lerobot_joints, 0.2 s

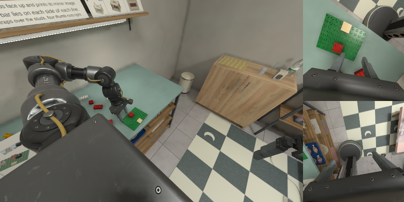R joints 127 31 -87 137 -79 37 -158, 350 -155 353, 0 0 -100, 0 -100 0, 110. L joints 86 87 -102 135 -72 -6 -118, 288 453 78, 2 -16 -99, -96 -29 3, 52. Torso joints 741. Base. Head 40 47. Camera 110 76 638, 52 43 -74, 64 -77 1
{"right_j1.pos": 126.8, "right_j2.pos": 30.7, "right_j3.pos": -86.9, "right_j4.pos": 137.4, "right_j5.pos": -78.6, "right_j6.pos": 36.9, "right_j7.pos": -158.3, "right_grip.pos": 100, "left_j1.pos": 85.8, "left_j2.pos": 87.0, "left_j3.pos": -102.2, "left_j4.pos": 134.9, "left_j5.pos": -71.7, "left_j6.pos": -6.5, "left_j7.pos": -117.6, "left_grip.pos": 47, "t1.pos": 741.4, "forward.pos": 0.0, "left.pos": 0.0, "turn_left.pos": 0.0, "pan.pos": 40.0, "tilt.pos": 46.9}

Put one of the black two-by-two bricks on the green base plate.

{"right_j1.pos": 126.9, "right_j2.pos": 30.8, "right_j3.pos": -86.8, "right_j4.pos": 137.5, "right_j5.pos": -78.6, "right_j6.pos": 36.9, "right_j7.pos": -158.3, "right_grip.pos": 100, "left_j1.pos": 84.7, "left_j2.pos": 97.4, "left_j3.pos": -100.7, "left_j4.pos": 134.4, "left_j5.pos": -74.3, "left_j6.pos": -5.9, "left_j7.pos": -120.3, "left_grip.pos": 47, "t1.pos": 741.5, "forward.pos": 0.0, "left.pos": 0.0, "turn_left.pos": 0.0, "pan.pos": 40.0, "tilt.pos": 46.9}
